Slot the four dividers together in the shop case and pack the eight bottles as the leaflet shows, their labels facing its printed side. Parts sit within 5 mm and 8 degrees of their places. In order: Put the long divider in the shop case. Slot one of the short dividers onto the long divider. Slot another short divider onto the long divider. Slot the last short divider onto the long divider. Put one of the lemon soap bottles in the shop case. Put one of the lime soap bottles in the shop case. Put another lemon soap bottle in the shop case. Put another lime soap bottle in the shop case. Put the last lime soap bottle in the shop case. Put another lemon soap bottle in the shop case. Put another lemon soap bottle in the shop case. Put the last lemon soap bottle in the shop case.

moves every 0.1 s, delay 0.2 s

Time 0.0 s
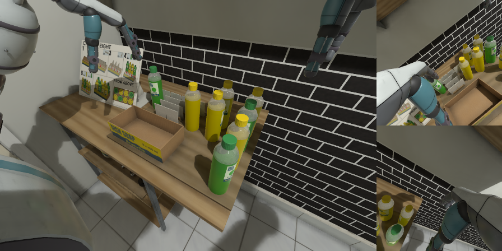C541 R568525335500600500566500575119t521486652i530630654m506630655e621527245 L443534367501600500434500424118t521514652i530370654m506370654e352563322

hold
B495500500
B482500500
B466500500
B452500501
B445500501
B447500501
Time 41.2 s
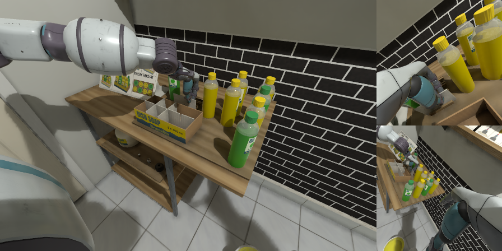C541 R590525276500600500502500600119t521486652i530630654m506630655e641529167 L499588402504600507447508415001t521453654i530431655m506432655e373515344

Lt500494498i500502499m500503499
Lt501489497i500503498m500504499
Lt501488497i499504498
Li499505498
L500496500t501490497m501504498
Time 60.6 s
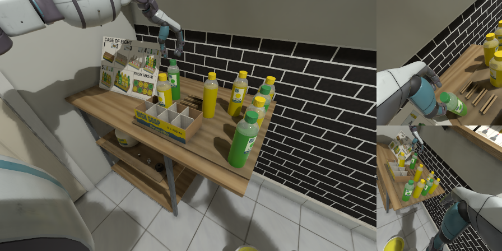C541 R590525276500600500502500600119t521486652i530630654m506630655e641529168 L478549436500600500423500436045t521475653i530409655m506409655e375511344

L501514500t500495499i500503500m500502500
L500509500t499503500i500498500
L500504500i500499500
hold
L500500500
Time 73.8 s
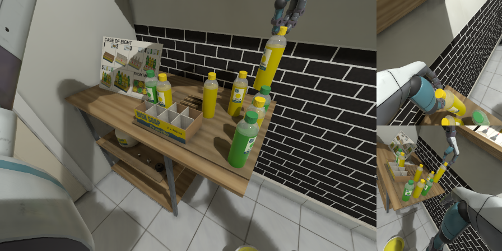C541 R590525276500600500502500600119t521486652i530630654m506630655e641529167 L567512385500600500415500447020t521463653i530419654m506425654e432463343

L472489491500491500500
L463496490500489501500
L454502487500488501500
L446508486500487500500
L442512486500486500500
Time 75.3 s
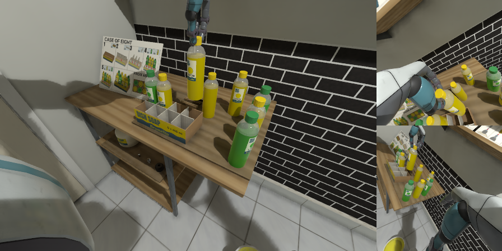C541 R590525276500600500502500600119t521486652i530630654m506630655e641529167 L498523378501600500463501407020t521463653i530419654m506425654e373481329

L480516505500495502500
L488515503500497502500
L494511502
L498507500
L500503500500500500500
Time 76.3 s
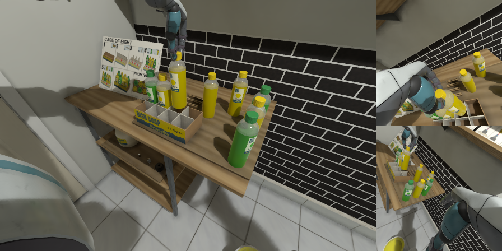C541 R590525276500600500502500600119t521486652i530630654m506630655e641529167 L486533381500600500472500404020t521463653i530419654m506425654e366492330

L497504501
L498503501t501479493i500516495m500505498
L499504500
L500505500
L500507500
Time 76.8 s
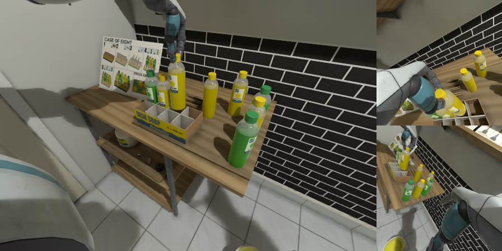C541 R590525276500600500502500600119t521486652i530630654m506630655e641529167 L486535381500600500473500404020t521463653i530419654m505425654e366494330

L500509500
L500513500
L500517499
L500521499
L500523499
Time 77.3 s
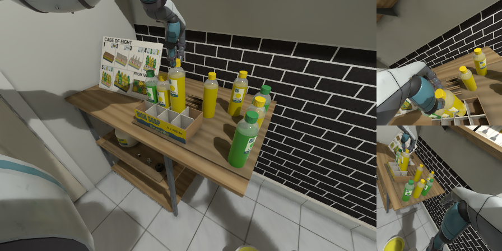C541 R590525276500600500502500600119t521486652i530630654m506630655e641529167 L486541382500600500473500404020t521463653i530419654m505425654e365497331

L500522500
L500520500
L501516500
L501511499
L500506499
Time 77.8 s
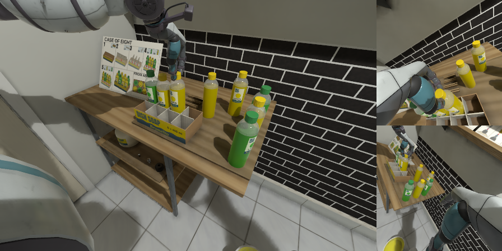C541 R590525276500600500502500600119t521486652i530630654m506630655e641529167 L486552382500600500473500404020t521463653i530419654m505425654e364501333

L500503499
L500501500
hold
hold
Lt502484496i499512497m501504499
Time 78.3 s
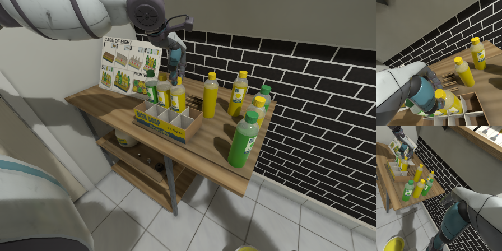C541 R590525276500600500502500600119t521486652i530630654m506630655e641529168 L486555382500600500473500404020t521463653i530419654m505425654e364502333

Lt501495499i500504499m500501500
Lt500501500i500499500m500499500
L500498500
L500491500i500499500m500499500
L500484500t500500499i500499500m500499500
L503480499500501500500t500502500i500497500m500497500
L508480498500502500500t500507500i500493500m500491500
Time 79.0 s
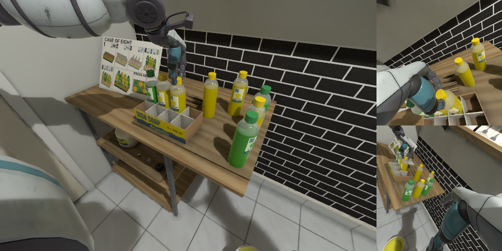C541 R590525276500600500502500600119t521486652i530630654m506630655e641529167 L486552381500600500473500404024t521465653i530417655m505423654e365501333

L519483496500504500500t500510501i500490500m500487500
L532486494500506500500t501509500m500488500
L547489491500509500500t501506500
L557493488500511500500i499500500
L563496487500512500500m501499500
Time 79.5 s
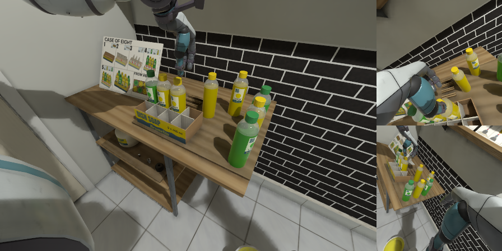C541 R590525276500600500502500600119t521486652i530630654m506630655e641529168 L498544379500600500465500406046t521475653i530407655m505409654e375485333

L564498487500513499500e551469512
L564499487500513499500e551476513
L563500487500513498500
L564499487500513498500
L563501487500513499500
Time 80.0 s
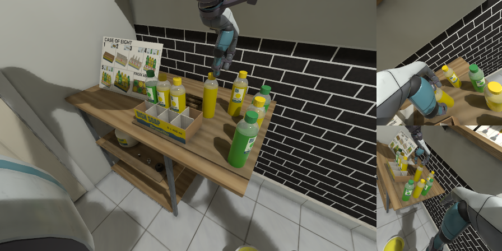C541 R590525276500600500502500600119t521486652i530630654m506630655e641529168 L530542372499600500445500416048t521476653i530407655m506408654e402468338

L558502488500512499500e549494510
L551505490500510498500e539510517
L540509493500508498500e530516518
L529513495499506498500e522517516
L516514497e512517513
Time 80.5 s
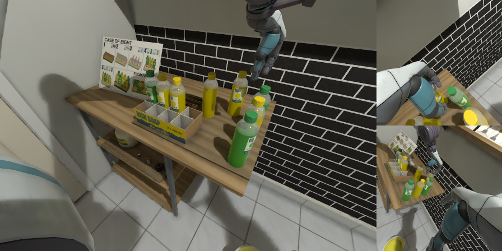C541 R590525276500600500502500600119t521486652i530630654m506630655e641529168 L557544366499600500431500428048t521476653i530408655m506408654e425467345

L507511498500502499500e504516511
L502506500e500510506
L500502500e499503502
Le499502501
hold
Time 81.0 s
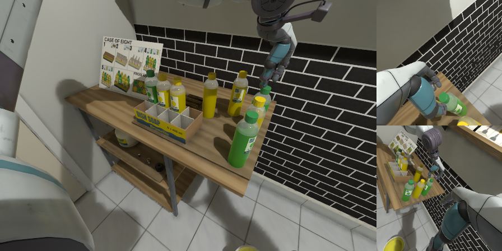C541 R590525276500600500502500600119t521486652i530630654m506630655e641529168 L562549365500600500428500431048t521476653i530408655m506408654e429472349

L500501500t500499500i500502500m500501500
L500505501i500501500m500499500
L500510501t500494500i500504500m500502500
L499514500t500499500i500501500m500501500
L500515500m499500500
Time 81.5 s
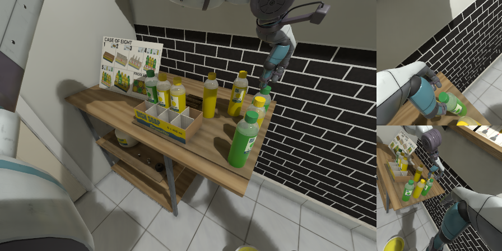C541 R590525276500600500502500600119t521486652i530630654m506630655e641529168 L562551365500600500428500431045t521475653i529409655m506408654e429473349

L500513500t500492499i500506499m500503500
L500509500t500500501i500501500m500501500
L499504500t500498500i500502500
Lt500503501i500498501m500500501
L500500500
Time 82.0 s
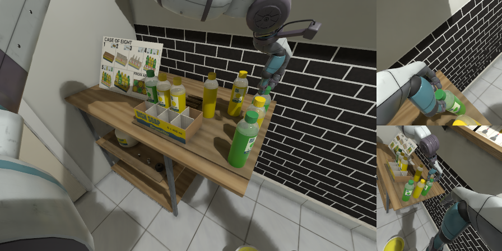C541 R590525276500600500502500600119t521486652i530630654m506630655e641529167 L562556365500600500428500431039t521471653i529413654m506411654e430474350

Lm500501500
Lt500498500i500503500m500502500
Lt500494500i500507500m500505500
Lm500505500
Lt500495500i500507500m500506500
Lt500495500m500506500
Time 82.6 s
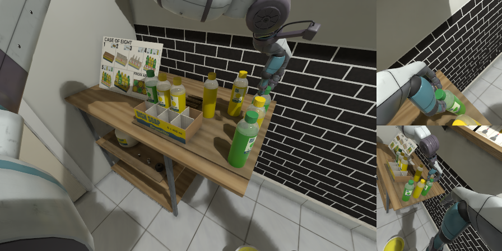C541 R590525276500600500502500600119t521486652i530630654m506630655e641529168 L562556365500600500428500431031t521468653i529417655m506415655e430474350

Li500501500m500505500
Lt500501500m500506500
Li500501499m500506500
Lm500506500
Lt500497499i500503499m500501499
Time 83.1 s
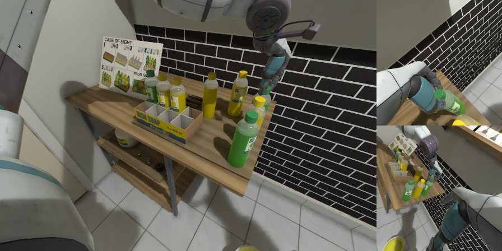C541 R590525276500600500502500600119t521486652i530630654m506630655e641529168 L562556365500600500428500431025t521467654i529418655m506423655e430474350

Lt501488498i500507499m500501499
Lt501481495i500512497m500503498
L500499500t501481495i500512497m500505498
L499494500t501483495i500513496
L498488500m500506498
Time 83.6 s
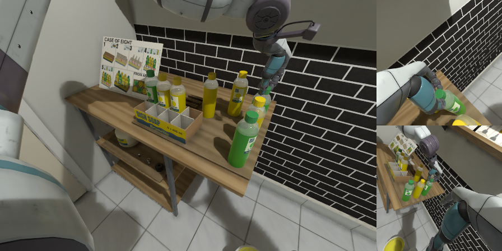C541 R590525276500600500502500600119t521486652i530630654m506630655e641529167 L562556365500600500428500431021t521464653i530419655m506424654e430474350

L494481501t502483495i499514496
L487478501t502480494i499516495m501506497
L475474503t503478493i499517495m501507497
L463473504t503477493
L450473506i499518494
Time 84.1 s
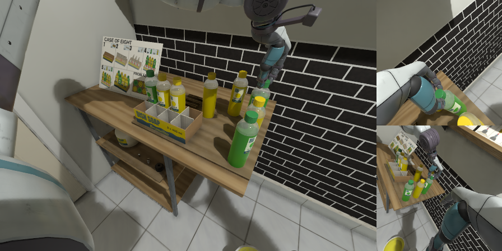C541 R590525276500600500502500600119t521486652i530630654m506630655e641529167 L556548366500600500428500431020t521464653i530420655m506425654e423473348

L443474506e441518492
L440475506
L441477505
L444479505
L448481504
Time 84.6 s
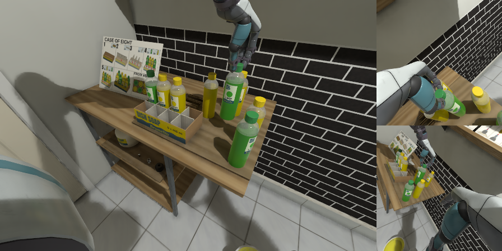C541 R590525276500600500502500600119t521486652i530630654m506630655e641529167 L529536369501600501428501431020t521464653i530420655m506425654e394482344

L454485504
L460489504
L467494504
L473497503
L480503502
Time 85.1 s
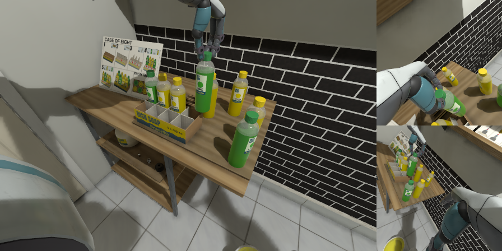C541 R590525276500600500502500600119t521486652i530630654m506630655e641529167 L507530371501600501428501431020t521464653i530420655m506426654e374496338

L487506501
L493508500
L498506500
hold
hold
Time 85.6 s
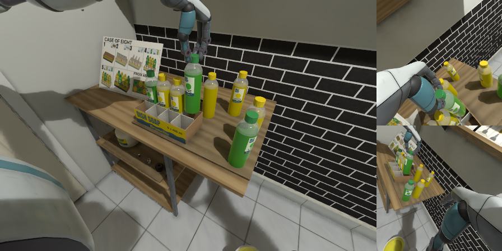C541 R590525276500600500502500600119t521486652i530630654m506630655e641529167 L500533372500600500428501431020t521464653i530420655m506426654e369503337

hold
hold
L499501501500499500500
L499503502500498500500
L499503502500497500500
L499502501
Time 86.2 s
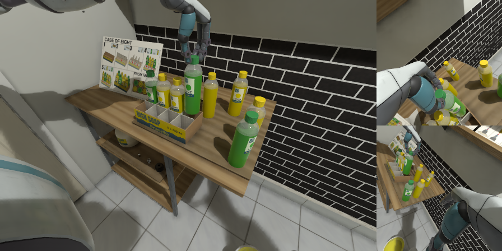C541 R590525276500600500502500600119t521486652i530630654m506630655e641529167 L500534372500600500428500430020t521464653i530420655m506426654e369503337

L499503500
L500505500
L500508500
L500510500e499508502
L499514499
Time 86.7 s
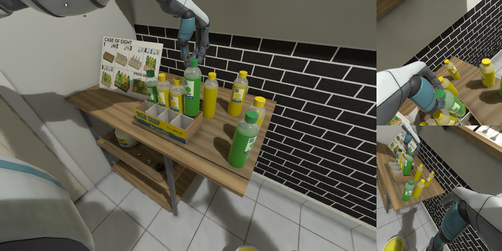C541 R590525276500600500502500600119t521486652i530630654m506630655e641529167 L500536373500600500430500429020t521464653i530420655m506426654e369504338

L499517500
L500520500
L500522500
L500522499
L500520499
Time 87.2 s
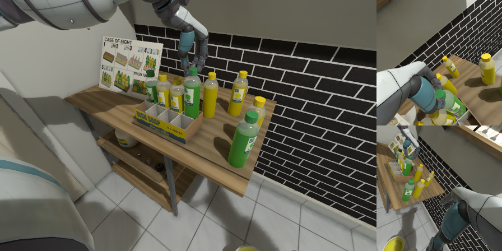C541 R590525276500600500502500600119t521486652i530630654m506630655e641529167 L500545373500600500430500429020t521464653i530420655m506426654e368509338

L500515500
L500511500
L500507500
L500504499
hold
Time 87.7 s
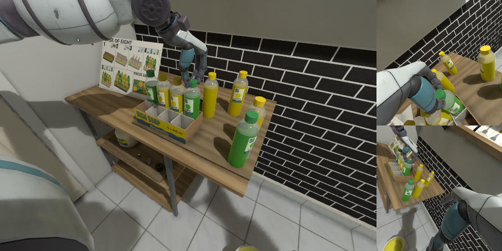C541 R590525276500600500502500600119t521486652i530630654m506630655e641529167 L500554373500600500430500429020t521464653i530420655m506426654e367512338

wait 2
Lt502482495i500513496m500505498
Lt501494499i500505499m500502500
L500499500t500501500i500499500m500499500
L500498500
L500492500i500499500m500499500
L500485500t500500499i500499500m500499500
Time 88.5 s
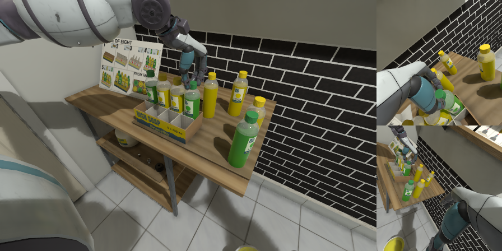C541 R590525276500600500502500600119t521486652i530630654m506630655e641529168 L500555373500600500430500429023t521466653i530419655m506425655e367512339

L502481498500499500500t500502500i500497500m500497500
L504481495t500506500i500494500m500491500
L511483488500497500500t500509501i500492500m500487500
L518485479500494500500t500509500i500492500m500487500
L528488467500491500500e527461506
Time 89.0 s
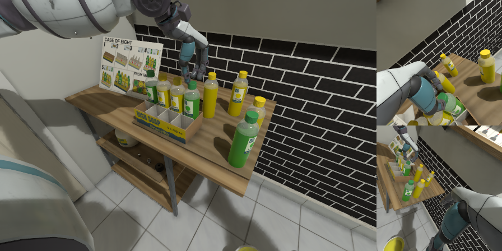C541 R590525276500600500502500600119t521486652i530630654m506630655e641529168 L501547372500600500431501428032t521469653i530414655m506419655e369506339

L535491458500489500500e536453507
L539495454500489500500
L540497453500488500500
L540499453500488500500
L539500453500488500500
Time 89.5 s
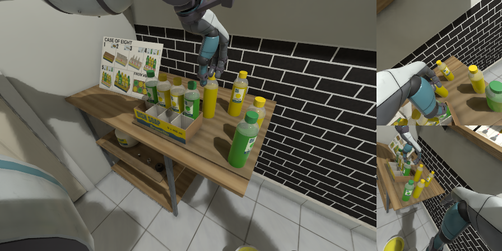C541 R590525276500600500502500600119t521486652i530630654m506630655e641529168 L516543353500600500444500417048t521477653i530408655m505408655e388482341

L535502458499489500500e559457495
L531505463499491500500
L523509472499493499500
L517512480500495499500
L509512489500497500500e522497504
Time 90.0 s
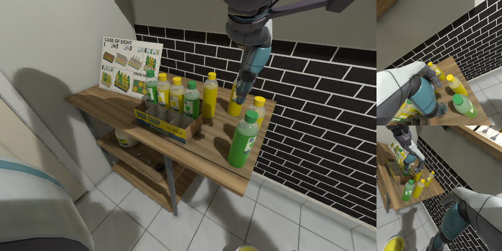C541 R590525276500600500502500600119t521486652i530630654m506630655e641529168 L533544332500600500461500408048t521477653i530408655m506408655e417460337

L504510495e512506508
L501506499e503507507
hold
hold
hold
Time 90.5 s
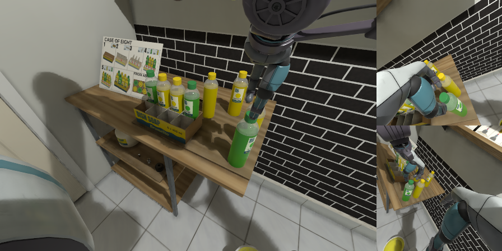C541 R590525276500600500502500600119t521486652i530630654m506630655e641529167 L537549327500600500465500406048t521477653i530408655m506408655e423460339

L500506500t500497500i500504499m500502500
L500511501i500503499m500501500
L499516501t501492499i500506499m500502499
L499517501t500498500i500501500m500502500
L499514500t500496500i500503500m500502500
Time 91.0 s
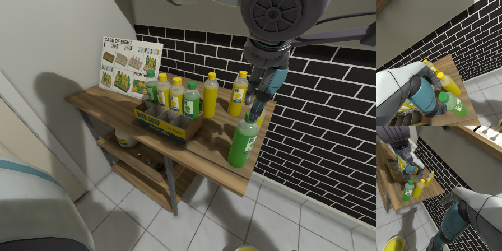C541 R590525276500600500502500600119t521486652i530630654m506630655e641529168 L537551327500600500465500406043t521474653i530411654m506409654e425461340

L500509500t500502501i500499501m500500501
L500504500i500499500m500501500
L500502500t500502500
hold
hold
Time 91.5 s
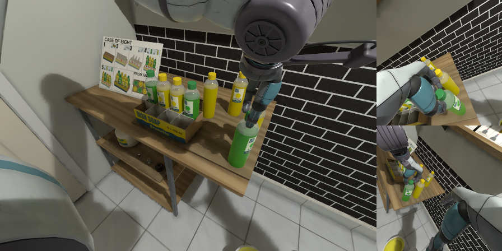C541 R590525276500600500502500600119t521486652i530630654m506630655e641529168 L537556328500600500465500406040t521472654i530412655m506411655e426462341

Lt500498500i500501500m500502500
Lt500495500i500504500m500505500
hold
Lt500495500i500504500m500505500
Lt500496500i500504500m500505500
Lt500496500i500504500m500505500
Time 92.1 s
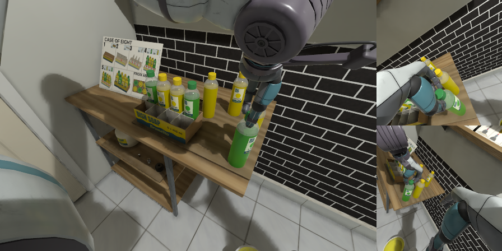C541 R590525276500600500502500600119t521486652i530630654m506630655e641529168 L537557328500600500465500406031t522468653i530415654m506416654e426462341

Lt500496500i500504500m500505500
Lt500501500i500499500m500505500
Lm500505500
Lm500505500
Lm500502500
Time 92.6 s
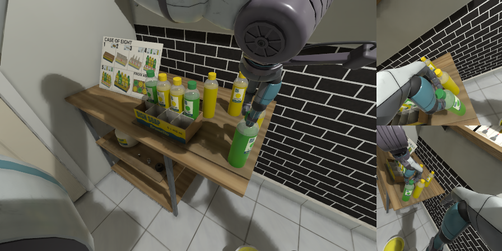C541 R590525276500600500502500600119t521486652i530630654m506630655e641529168 L537556328500600500465500406025t522466653i530417655m506424655e426462341

Lt500492498i500504499m500501499
Lt501488497i500507498m500502498
hold
L500499500t501488497i500507498m501504498
L500494500t501486497i499509498m501504498
L499488500t501485496m501505498
L496482502500502499500t501485496i499510498m500505498
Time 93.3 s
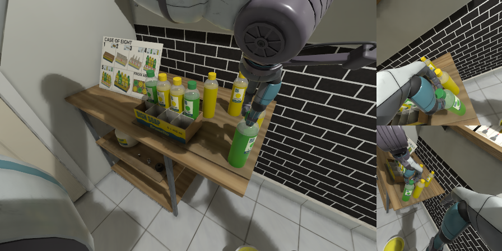C541 R590525276500600500502500600119t521486652i530630654m506630655e641529167 L537556328500600500465500406021t522464653i530418654m506425654e426462341

L490479505500504500500t501483495i500512497m500506498e473506499
L481475510500509500500t501480494i500514496m500507497e457515500
L473474515500513500500t502479494e443522499
L464474520500517500500t502478494i499515496m501508497e429530495
L457475523500519500500e423543493
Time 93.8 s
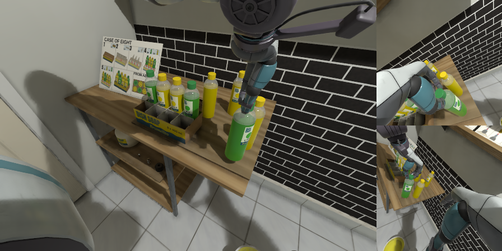C541 R590525276500600500502500600119t521486652i530630654m506630655e641529167 L530546331500600500454500411020t522463653i530418654m506426654e409467340

L454476525499521500500e422553491
L453477526499522500500
L452480527500522501500
L451483528500522501500
L450486529500522501500
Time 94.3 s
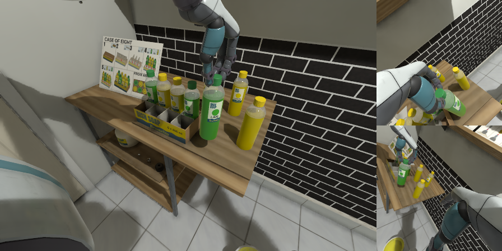C541 R590525276500600500502500600119t521486652i530630654m506630655e641529167 L508534344501600500425501434020t522463653i530418655m506426654e373494337

L449489529500523501500
L449491529500522501500
L451492529499521501500
L456493529499519501500
L461494527500518502500
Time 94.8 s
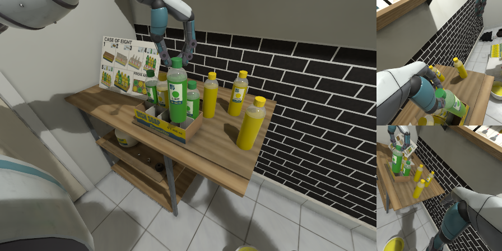C541 R590525276500600500502500600119t521486652i530630654m506630655e641529167 L482529359502600500406502467020t522463653i530418655m506426654e357526332

L467496525500516502500
L472498524500514502500
L477501522500511502500
L482503518500509502500
L488506513500506501500
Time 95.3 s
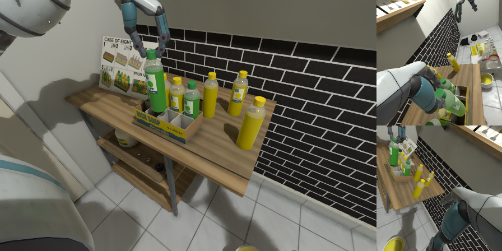C541 R590525276500600500502500600119t521486652i530630654m506630655e641529167 L466529372501600500400501494020t522463653i530418655m506426654e355535331

L492509509500504501500
L496509504500502501500
L498506501500501501500
L500503500
hold
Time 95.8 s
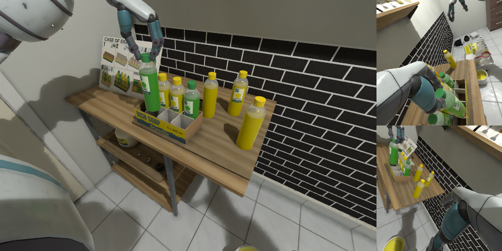C541 R590525276500600500502500600119t521486652i530630654m506630655e641529167 L462533376500600500400500501020t522463653i530418655m506426654e355537330

hold
L500498499
Li499516495m500507497
hold
L501499500
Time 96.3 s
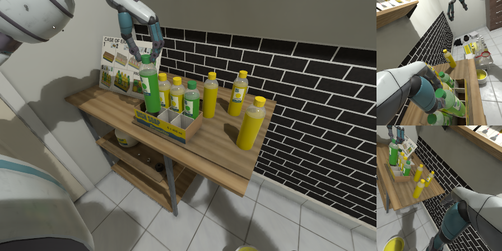C541 R590525276500600500502500600119t521486652i530630654m506630655e641529167 L462534376500600500400500501020t522463653i530418655m506426654e355537330

L503500501
L505501501500501500500
L505501500
L503501500
L501503500
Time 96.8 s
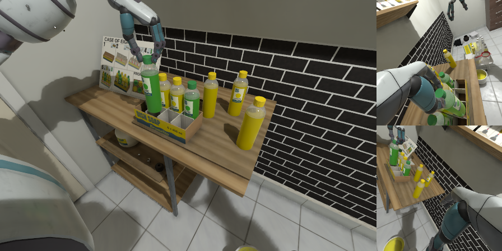C541 R590525276500600500502500600119t521486652i530630654m506630655e641529167 L464534376500600500400500502020t522463653i530418655m506426654e355536330

L500506500
L500508500
L500510500
L500514500
L500518500
